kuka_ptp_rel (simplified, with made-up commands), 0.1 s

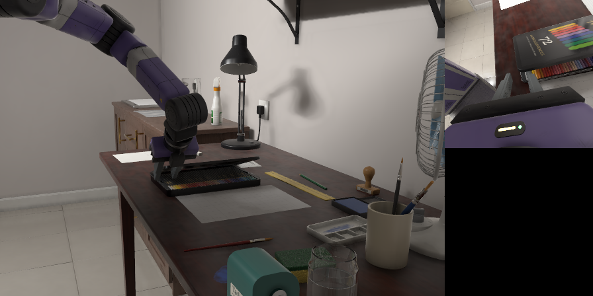R joints -102 84 129 121 -50 -103 15, 397 402 67, -49 49 -72, 70 71 0, 36. Torso joints 430. Camera 963 -590 375, -37 91 -21, 93 38 0

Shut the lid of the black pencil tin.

PTP_REL {A1 0.94, A2 -0.71, A3 0.76, A4 -0.95, A5 0.21, A6 0.47, A7 -0.71}
